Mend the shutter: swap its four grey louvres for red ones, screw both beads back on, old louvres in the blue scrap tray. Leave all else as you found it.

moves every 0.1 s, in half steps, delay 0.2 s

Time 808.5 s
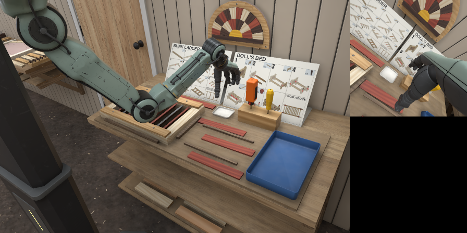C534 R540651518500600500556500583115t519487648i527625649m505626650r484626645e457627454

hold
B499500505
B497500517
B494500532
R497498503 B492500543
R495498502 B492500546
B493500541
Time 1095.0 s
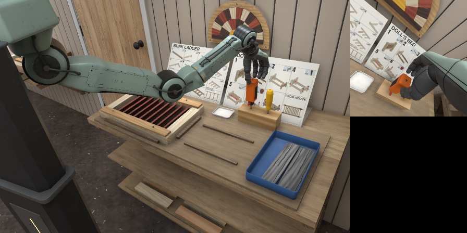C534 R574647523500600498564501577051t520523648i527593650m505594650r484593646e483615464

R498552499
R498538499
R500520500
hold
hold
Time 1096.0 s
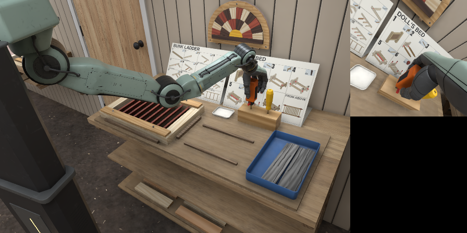C534 R574663523500600498564501577047t520523649i527589650m505589650r484589646e480619462

Rt500504500i500495500m500495500r500495500
Rt500499500i500495500m500499500r500494500
Rt500508498i500496499m500498499
Rt502524494i500488497m500494498
Rt504539488i500481494m500490497
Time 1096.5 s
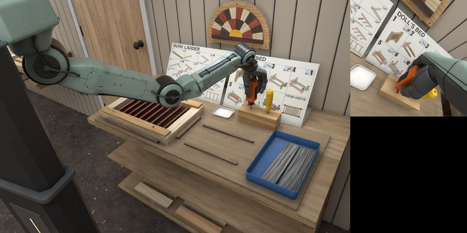C534 R574663523500600498564501577040t520524649i527583650m505584650r484581646e480619462

Rt504540486i500478493m500488496
Rt504540486i499476493m501486496r500499500
R500496500i499475492r500498500
R500474500
R500446500
R500426500
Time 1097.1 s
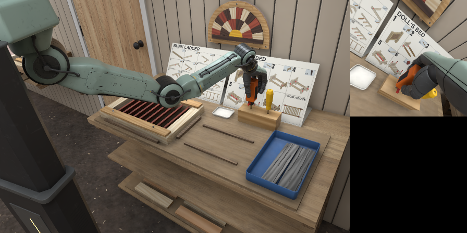C534 R574663523500600498564501577036t520529648i527583650m505584650r484578646e480619462

R498418499
R497420501
R499432502
R500460500
R500486500
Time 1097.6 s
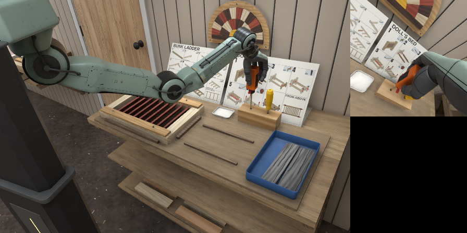C534 R574647523501600498564501577036t520529648i527583650m506584650r484577646e483614464

hold
hold
R469496515
R437494530
R411496544
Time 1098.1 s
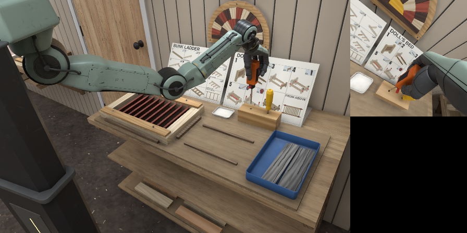C534 R574641523500600498564502577036t520529648i527583650m506584650r484577646e484612464

R397496551500498500500
R390496553
R391496551
R392496554501498503500
R391496555
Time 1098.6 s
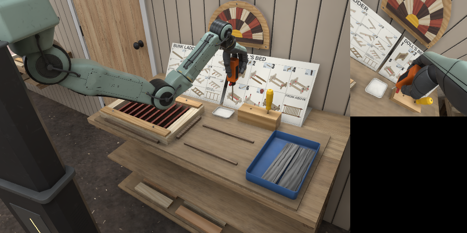C534 R550640535501600499563500577036t520529648i527583650m506584650r484577646e471626470

R389496555
R389496555499498502500
R392496554
R395496553502498501500
R406500547502498501500
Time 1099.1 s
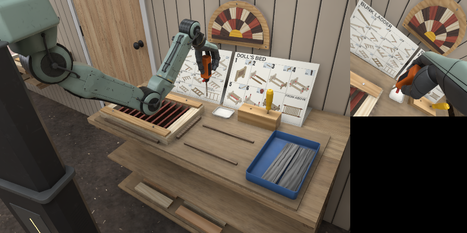C534 R523639548501600499563500578036t520529648i527583650m506584650r484577646e456635477

R421508538
R445522526
R467534516
R486524507
hold
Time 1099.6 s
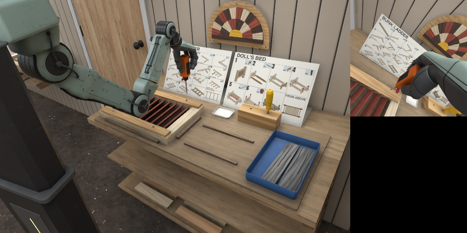C534 R497641561501600500562500579036t520529648i527583650m506584650r484577646e443640482

hold
Rm500485495
hold
hold
R501504498501498498500
R501510498502498496500
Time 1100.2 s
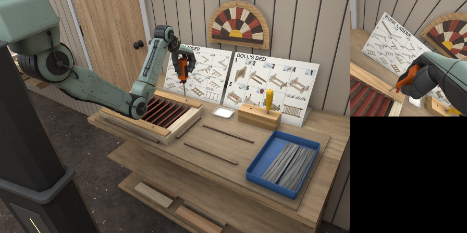C534 R495645562500600500562500579036t520529648i527583650m505584650r484577646e441642481

R501512498
R500512500
R500514500
R498516499
R498520499
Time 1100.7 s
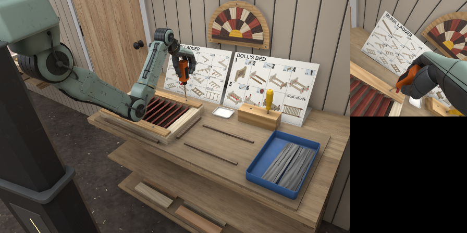C534 R495648562502600501561498579036t520529648i527583650m505584650r484577646e440643479

R498522499
R500524500498500499500
R500524500
hold
R500524500t504540485m500486495
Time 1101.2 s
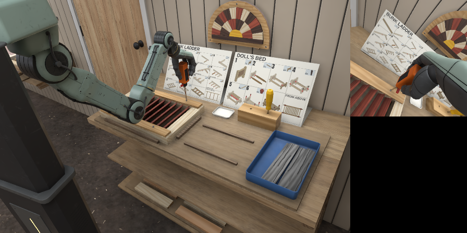C534 R495650562503600501561497579035t520529648i527583650m505584650r484577646e439645478

hold
R500524500
hold
R500524500
hold
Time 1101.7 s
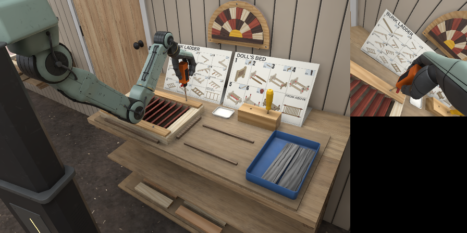C534 R495650562503600501561497579035t520530648i527584650m505584650r484577646e439645478

R501524498
hold
R500524500
hold
R500524500
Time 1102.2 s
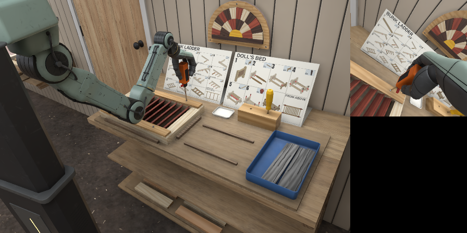C534 R495650562503600501561497579035t520530648i527584650m505584650r484577646e439645478

hold
hold
hold
R500524500
hold
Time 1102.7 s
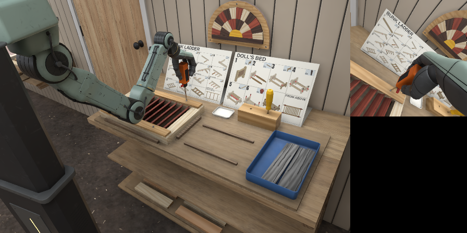C534 R495651562503600501561497579035t520530648i527584650m505584650r484577646e439645478

hold
hold
hold
hold
R500524500
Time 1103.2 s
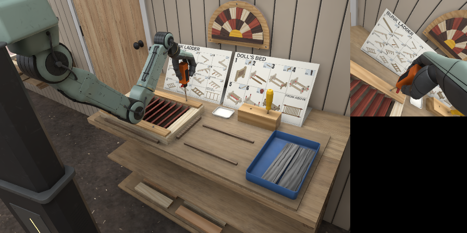C534 R495651562503600501561497579035t520530648i527584650m505584650r484577646e439645478

hold
hold
hold
hold
hold
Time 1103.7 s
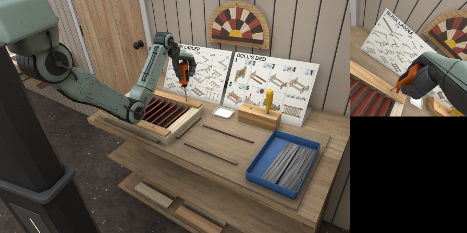C534 R495651562503600501561497579035t520530648i527584650m505584650r484577646e438645478

hold
hold
R502520496t513539486i499477493m500482495
hold
Rt520540486
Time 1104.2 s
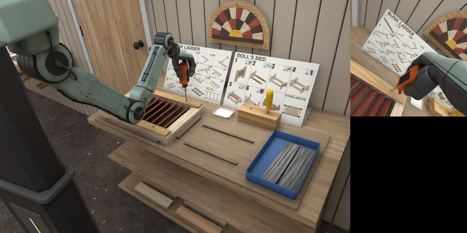C534 R495651562503600501560497580035t511530647i528582650m505587650r484577646e438645478

hold
R503522497t521540485m499481494
Rt522540485
hold
Rt523541485
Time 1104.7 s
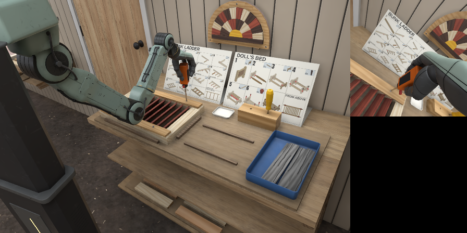C534 R495652562503600502559497581035t509530647i528581650m506588650r484577646e438645478

hold
R502522496497504503500t525541484
R502518496497490501500
R501512498497476501500
R501504498497470501500t524542484i498478493
R498498499499468502500
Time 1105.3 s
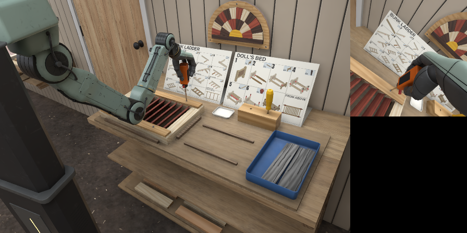C534 R495651562503600501554497584036t512530647i528581650m506587650r484577646e439645477

R497494501499470502500
R497490501500474500500t515541484m500486495
R497488501500480500500
R498486499502482501500t509540484i499474492m500488496
R498486499502482501500
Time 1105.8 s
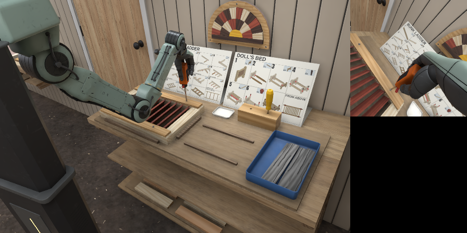C534 R496651562502600501525499597035t525529648i527584650m505583650r484577646e445643477

R498484499503484499500t505539484
R496482498502488501500t503539485m501491497
R497482497500492500500t500539485i500473491
hold
Rt496538486i501472491
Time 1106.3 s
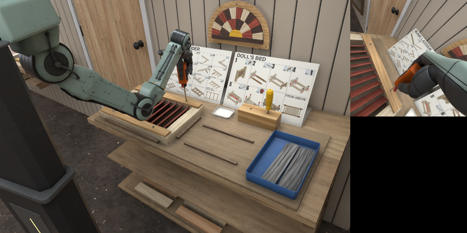C534 R495649562502600502508498600033t532531648i526585651m504580649r484577646e448640477

R502502501
Rt496538486
R498492499
R498468499t496538486m501490496
R494444504500502500500
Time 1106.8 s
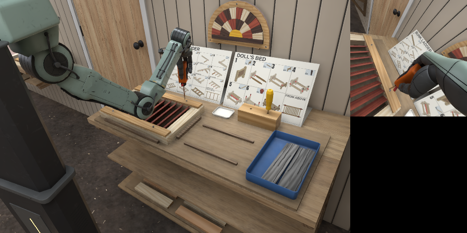C534 R495649562502600501507498600034t529531648i526585650m504582650r484577646e449640478

R467446525500510500500
R436464548500518500500
R413482565500524500500t499538485m501487495
R405492574500528500500
R404494576500528500500
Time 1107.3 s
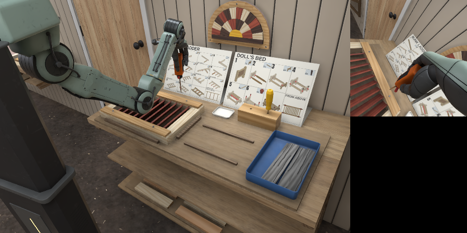C534 R488639567502600501514498599035t525530648i526585650m504583650r484577646e447637484

R405494574500528500500t499538485
R405494574500528500500
R405494574501528498500
R403494574503528499500
R406496571502526501500
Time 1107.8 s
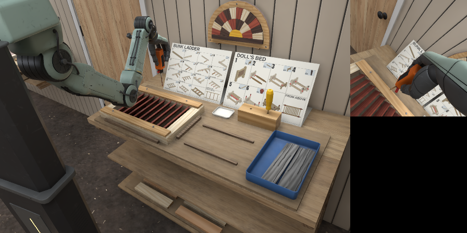C534 R462637588502600500541499591035t522530648i526585650m504584650r484577646e429635496

R424504559500520500500
R442518544501514498500t500538486i500473492
R461532529503510499500
R478538516
R491524507
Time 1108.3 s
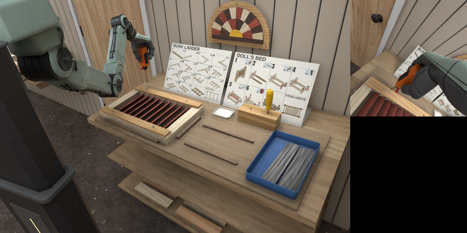C534 R439639605502600500560499580035t521530648i526585650m504585650r484577646e413628506

R497506501500500500500
hold
hold
hold
hold
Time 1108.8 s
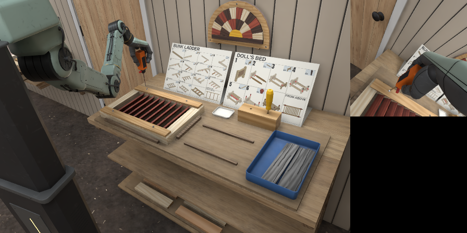C534 R436645608503600500561498579035t519530648i527584650m504585650r484577646e411629506

R498502499501500498500
R496508498502500494500
R496514498
R499516497
R501514498
R503514499
